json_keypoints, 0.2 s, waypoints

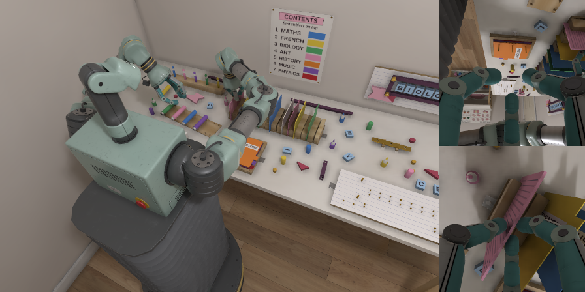R 637 -10 111, 24 0 -97, 0 -100 0, 14, tips 0 -15 146, 13 7 146, -13 7 146. L 381 109 271, 6 -57 -82, 82 50 -29, 29, tips 0 23 147, 19 -11 147, -20 -11 147. Base. Camera -271 -497 996, 52 36 -77, 46 -88 -10
{"right": {"points": [608.1, -9.4, 227.7, 636.8, 7.4, 111.1, 637.0, -27.0, 111.3], "thumb": [0.0, -15.4, 146.1], "index": [13.5, 7.4, 146.2], "middle": [-12.8, 7.4, 146.0]}, "left": {"points": [373.2, 177.7, 369.4, 401.0, 121.1, 264.3, 360.7, 96.4, 278.5], "thumb": [0.0, 22.9, 146.8], "index": [19.4, -11.2, 146.8], "middle": [-19.7, -11.4, 146.8]}, "base": [0.0, 0.0, 0.000]}

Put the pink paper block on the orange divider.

{"right": {"points": [607.6, -10.8, 228.2, 636.5, 5.8, 111.6, 636.6, -28.3, 111.8], "thumb": [0.0, -15.2, 145.6], "index": [13.0, 7.1, 146.2], "middle": [-13.0, 7.4, 146.0]}, "left": {"points": [373.8, 178.2, 369.5, 401.3, 121.8, 264.2, 360.6, 97.1, 278.6], "thumb": [0.0, 22.8, 146.8], "index": [19.8, -11.2, 146.9], "middle": [-20.0, -11.5, 146.9]}, "base": [-0.7, 0.6, 0.000]}
